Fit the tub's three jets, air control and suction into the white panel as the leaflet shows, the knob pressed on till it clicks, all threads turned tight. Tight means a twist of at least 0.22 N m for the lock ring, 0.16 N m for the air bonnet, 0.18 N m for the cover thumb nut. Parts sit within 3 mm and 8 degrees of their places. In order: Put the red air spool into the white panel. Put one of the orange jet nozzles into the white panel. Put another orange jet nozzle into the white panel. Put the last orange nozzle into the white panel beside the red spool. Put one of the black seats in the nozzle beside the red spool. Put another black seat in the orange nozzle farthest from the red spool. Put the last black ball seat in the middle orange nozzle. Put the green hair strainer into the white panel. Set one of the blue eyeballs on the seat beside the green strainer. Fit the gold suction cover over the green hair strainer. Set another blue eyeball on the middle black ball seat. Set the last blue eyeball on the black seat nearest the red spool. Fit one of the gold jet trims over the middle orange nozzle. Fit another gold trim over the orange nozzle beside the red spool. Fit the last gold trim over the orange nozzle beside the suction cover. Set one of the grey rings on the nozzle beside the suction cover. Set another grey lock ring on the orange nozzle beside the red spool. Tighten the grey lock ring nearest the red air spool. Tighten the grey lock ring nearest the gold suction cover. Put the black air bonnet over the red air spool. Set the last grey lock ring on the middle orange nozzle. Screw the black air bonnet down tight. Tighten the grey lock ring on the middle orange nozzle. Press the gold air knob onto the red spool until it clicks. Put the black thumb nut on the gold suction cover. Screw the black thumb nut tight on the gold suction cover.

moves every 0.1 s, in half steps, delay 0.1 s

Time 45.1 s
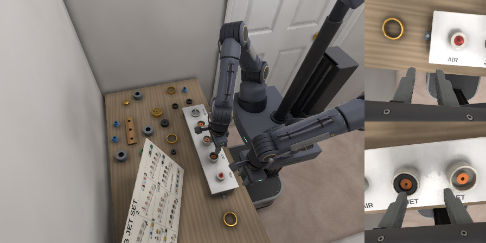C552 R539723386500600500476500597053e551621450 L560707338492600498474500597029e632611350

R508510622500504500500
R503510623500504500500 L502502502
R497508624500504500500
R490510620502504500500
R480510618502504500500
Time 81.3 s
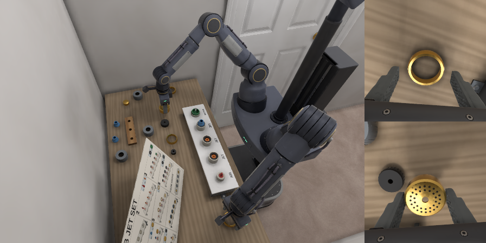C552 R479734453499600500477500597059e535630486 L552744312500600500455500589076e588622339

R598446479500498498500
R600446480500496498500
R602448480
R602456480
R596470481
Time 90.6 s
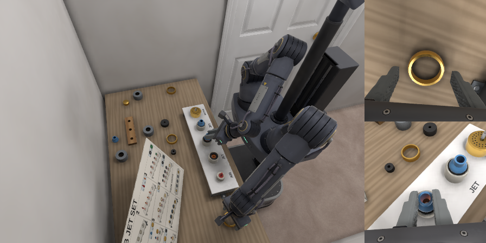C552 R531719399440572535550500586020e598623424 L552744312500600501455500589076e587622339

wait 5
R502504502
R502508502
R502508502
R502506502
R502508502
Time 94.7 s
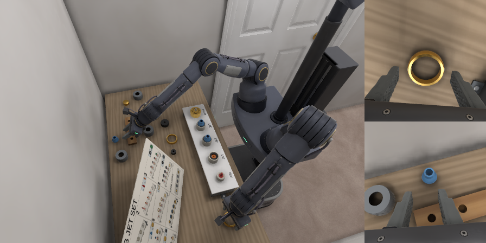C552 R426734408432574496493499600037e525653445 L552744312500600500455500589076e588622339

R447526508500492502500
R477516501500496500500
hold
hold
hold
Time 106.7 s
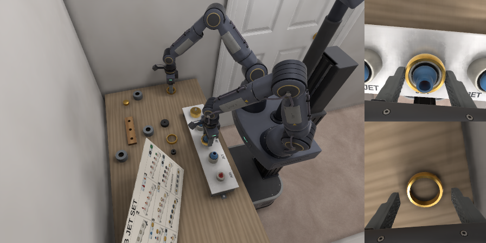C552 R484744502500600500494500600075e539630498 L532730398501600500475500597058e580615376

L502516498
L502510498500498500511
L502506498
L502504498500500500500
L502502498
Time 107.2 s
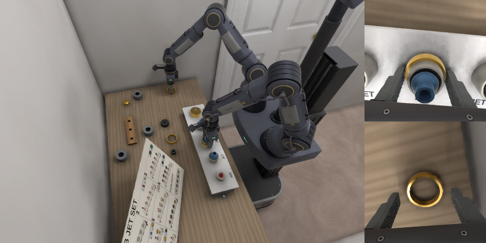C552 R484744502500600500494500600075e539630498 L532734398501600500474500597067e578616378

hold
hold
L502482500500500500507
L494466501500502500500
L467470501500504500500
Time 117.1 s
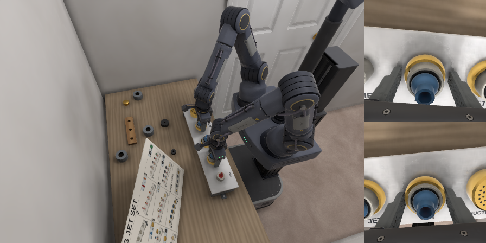C552 R526733421501600500475500597058e554616464 L538735375501600500474500597069e584614364

R502508502
R502504500
hold
hold
hold
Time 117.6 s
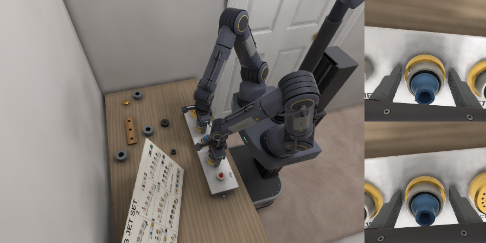C552 R526735421501600500475500597069e553617463 L538735375501600500474500597069e584614364

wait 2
R502478500500500502504 L500474500500500502505
R500450502 L498444502499500504500
R491420506498502502500 L493412505498502510500
R475408513499502504500 L480400510495502515500
R450414523499504504500 L452408523494502519500
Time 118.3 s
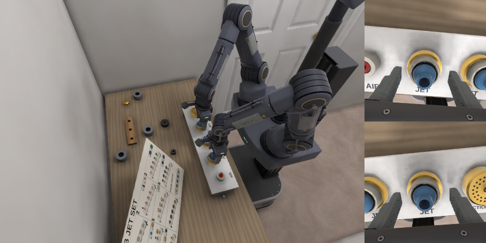C552 R525725421500600500475500597073e557614469 L537724375497600500475500597071e592611363

R428432532499504504500 L427432536494502519500
R410462541499504504500 L409476547496502520500
R401484545499502504500 L398512549496502520500
R399502547499502504500 L393536545494502521500
R401514545499504506500 L392542537494502521500
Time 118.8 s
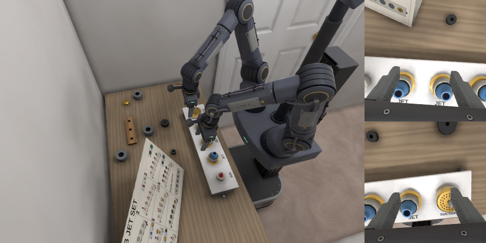C552 R506710430497600499478500597073e558613477 L518712384481598495477500597074e591610368

R401522545499504506500 L390542527496502522500
R403526547501504506500 L389538516498502520500
R404528550501504506500 L384538509496504522500
R408530553499504506500 L383536503496504522500
R411530557 L384534497496502522500
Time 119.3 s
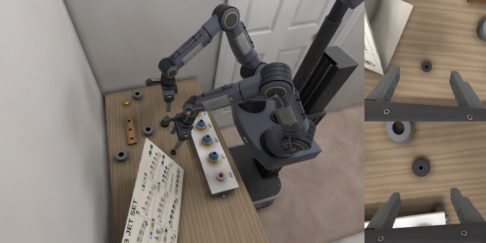C552 R480715442493600499481500598073e545620476 L489721391464593492478500598074e571620380

R412532562499502506500 L382530490496502522500
R415534564501504506500 L380530486496502522500
R421534566501504506500 L383528482496502522500
R426534573499504506500 L383528482498502522500
R431536578499502506500 L383528482498502522500
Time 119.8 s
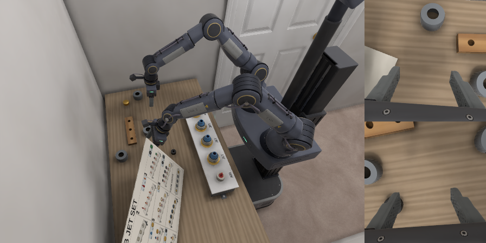C552 R457724458489599498484500599073e532632479 L458729389448585489480501598074e554637385

R436536583499504506500 L385528483496502522500
R442538584499504506500 L391530482496502522500
R444538586501504506500 L413532484496502518500
R449538579 L443530488500502512500
R459538561501502504500 L471520494
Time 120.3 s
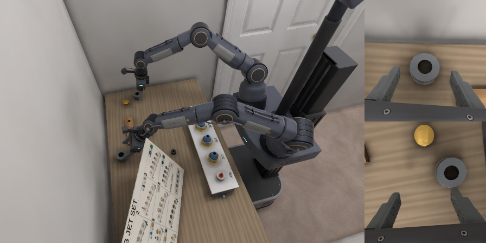C552 R442732477485599497486501599073e522646487 L432735386436576487481500598074e541661385

R476534540499502504500
R491518516
R499506506
hold
hold
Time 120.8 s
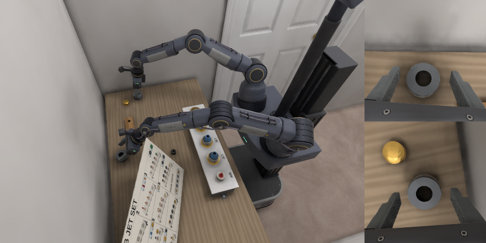C552 R433740489483598497488501599073e518656490 L426738385433573488482500598074e539666385

hold
hold
R505498497 L505500497
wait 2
R502500498
hold
R502502498 L502502498
R502508498 L502508498
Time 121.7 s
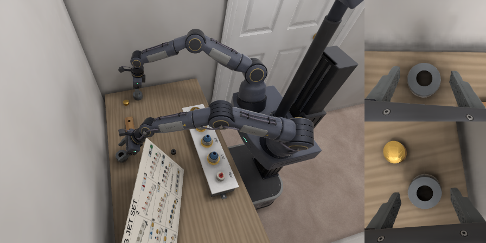C552 R434739489483598498488500599073e518655490 L427738385433573488482500598074e539666384

R505516497 L504518499
R505524497 L504524499
R504528499 L504528499
R504530501 L502528498
R502526498500500500460 L502526498500500500460
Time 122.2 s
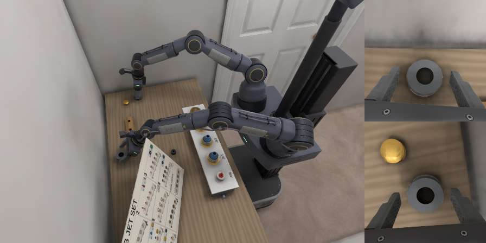C552 R434744489483598498488500599073e517657490 L427742385433573488482500598074e538669385

R502518498500500500460 L502518498500500500460
R502508498500500500460 L502510498500500500460
R502502498500500500460
R502500498500500500490 L504500499500500500460
R502500498502500500490 L504500501500500500460
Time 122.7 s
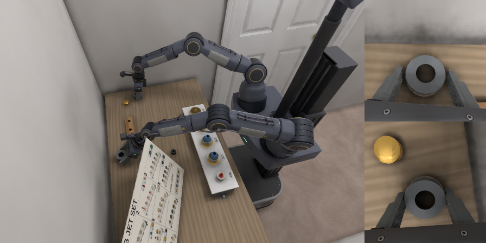C552 R434748489483599497488501599056e516659490 L427746385433573488482500598057e538672385

R504500499502500500490 L504500501500500500490
L502500498500500500490
R502500498 L502500498500500502490
hold
hold
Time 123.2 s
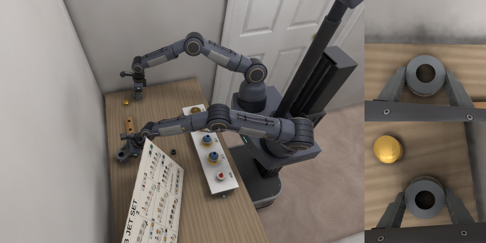C552 R434748489483599498488500599056e516659490 L427746385433573488482500598056e538672385

hold
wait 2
L509474496500484500500
L522450494500464500500
L553438499500436500500
L588444498500412500500
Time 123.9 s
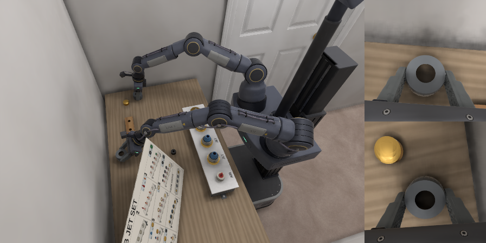C552 R434748489483599498488500599056e516659490 L428741384435573480471500596056e539668390

L614450501498396500500
L628462502498394500500
L633474507498406500500
L633478511498426500500
L630476512500456500500
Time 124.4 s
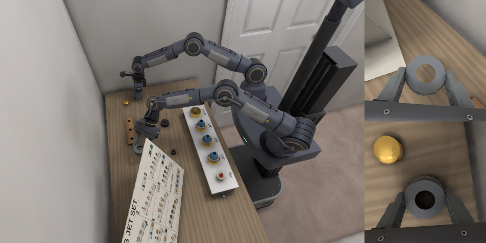C552 R434748489483599498488500599056e516659490 L455730385469573439411500545056e547662412

L624478511500482498500
L622476511
L621478506
L624474503
L621474496e584426509
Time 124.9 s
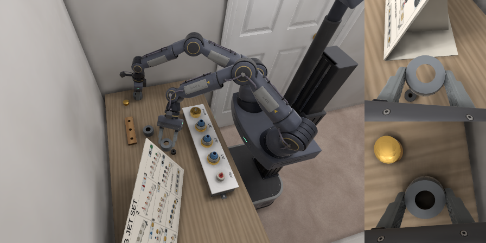C552 R434748489483599498488500599056e516660490 L486724388482573434404500527056e565642422

L618472490e584430499
L616470481e585434493
L612466470e585438485
L612466462e587440475
L609472455e584448468
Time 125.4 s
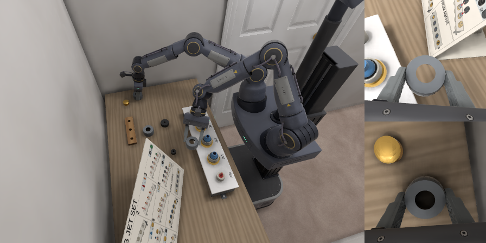C552 R434748489483599498488500599056e516660490 L515716385482573434404500526056e587625423

L603484456e576458469
L581504465e551476482
L554524476e520494500
L523524488e501504506
Le498502502
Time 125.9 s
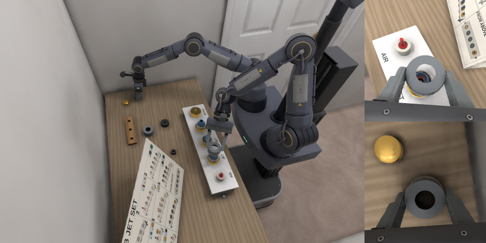C552 R434748489483599498488500599056e516660490 L537713376482573434404500526056e603616418

hold
hold
L504506499
L504512499
L502520498
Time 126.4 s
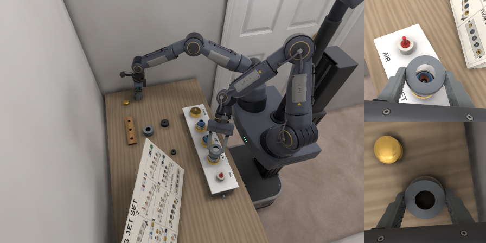C552 R434748489483599498488500599056e516660490 L538716375483573434403501526056e602617419

L502528498
L502532498
L502532498
L502524498
L502520498
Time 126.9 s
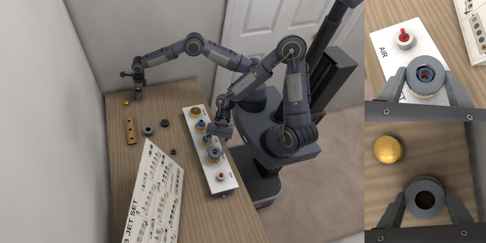C552 R434748489483599498488500599056e516660490 L538723375483573434403501526056e598620423

L502516500
L504516499502500500500
L504514499
L504512499502500500511
hold
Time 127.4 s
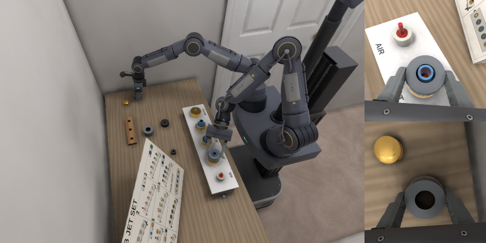C552 R434748489483599498488500599056e516660490 L538726375482573434404500527056e596623425

hold
L504504501
hold
hold
hold
R509480494 L502502498521464498500
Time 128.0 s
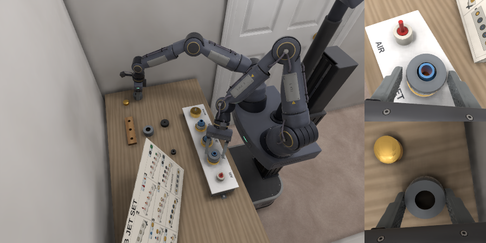C552 R434748489483599498488500599056e516660490 L538727375482573434404500526067e596623426

R519462488500498502500 L502504500544428497500
R541452468 L500504498557408501500
R568458448500496500500 L502504498557408510500
R584462440 L504504499555410519500
R590464437500496498500 L504504499552408527500
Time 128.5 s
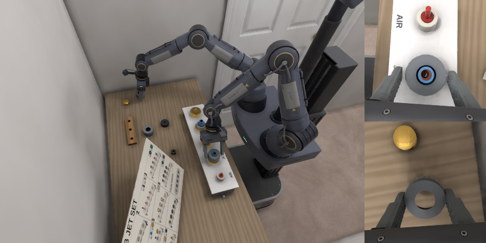C552 R441740483482598498486500599056e522647488 L538727375511592461404499471067e585617405

R591468435500496498500 L502504498543408531500
R589470434498496498500 L500504500530410531500
R589472436498496500500 L502504500514410521500
R589470436500496500500 L502502498504408509500e509500518
R589470436 L502502500500410502500
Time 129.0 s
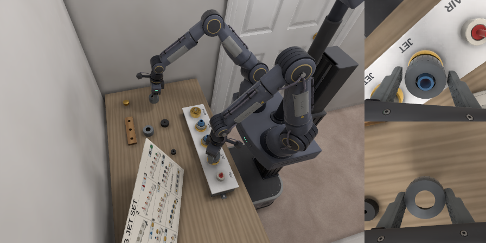C552 R464731467483598497483500599056e536628484 L538728375501600500457500410067e588612390

R589470434500496498500 L502502500500416500460e494518570
R589470436 L502502500500446500460
R589470436500496498500 L500500500500478500460
R587470436500496500500
R587470436500496500500
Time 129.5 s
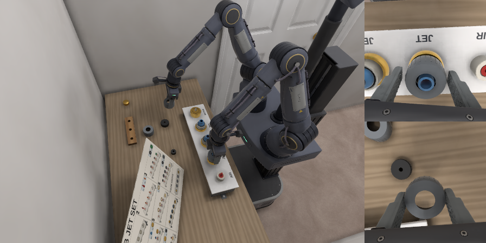C552 R486723450483598497480500598056e551617480 L538728375500600500513500401067e587614401

R591470435500496498500 L502502498500500500460
R589472436500496498500 L502502498500500500490
R589472434 L502502498500500500490
R589474434500496500500 L502502498500502500490
R589482436
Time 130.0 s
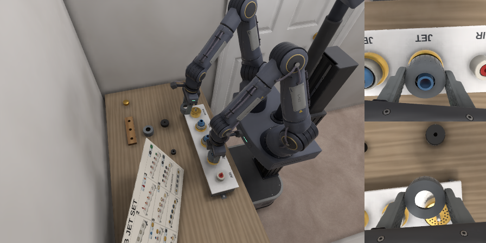C552 R509715434483598496477500597056e564610479 L538728375500600500513500401056e587614401

R586494440500496498500
R562514456
R536528473
R517524487498498500500
hold
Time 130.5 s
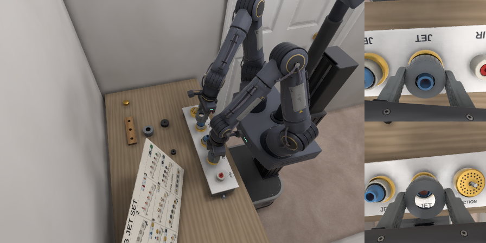C552 R526715421484599496475499597056e568609474 L538728375500600500512500401056e587614401

hold
hold
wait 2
R500502500
hold
hold
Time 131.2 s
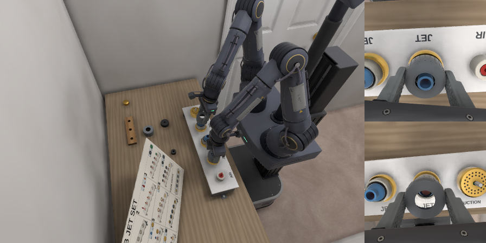C552 R526717421484599495474500597056e568609474 L538728375500600500512500401056e587614400

R502502500
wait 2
R502506500 L502504498e502504513
R504512501 L502506498500506500500e498506518
R504520501498500500500 L502506498500546500500e500498498
R502526498 L502506498500590500500
R502530498 L502506498500612500500e508480438
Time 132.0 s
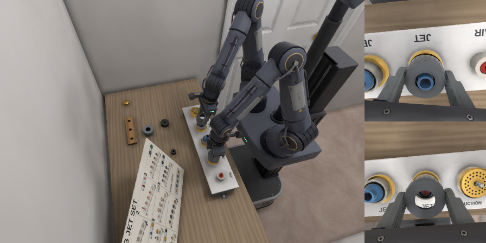C552 R526719421484599495474501597056e567609473 L538728375500600500500500400056e587615402

R502530498 L502506500500616500500
R502526498 L502506500500618500500
R502520500 L504506501500618500500
R502516500 L504506501500618500500
R504516501500500500500 L504506501500620500500
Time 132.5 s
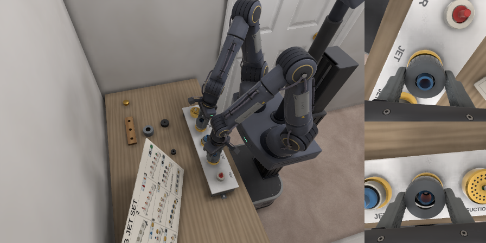C552 R526725421484599495474501597056e564610468 L538728375500600500422500438056e588611387

R504512501 L504506501500618500500
R504510501500500500510 L504506501500618500500
L504506501500618500500
R504504501 L506506501500618500500
L506506501500616500500
